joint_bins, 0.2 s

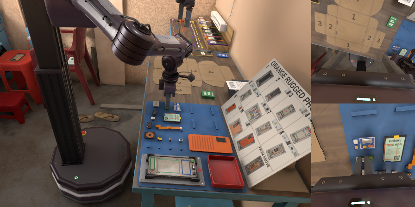R joints 57 53 -84 101 -72 -23 143, 409 -240 24, 0 0 -100, -19 -98 0, 6. L joints 118 9 -111 82 -78 30 161, 512 17 314, 0 0 -100, 0 -100 0, 110. Torso joints 797. Base. Camera 199 -1003 607, 16 78 -60, 99 -16 6

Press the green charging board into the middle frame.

131 131 131 135 121 130 133 0 128 128 128 128 128 128 128 255 128 128 128 128
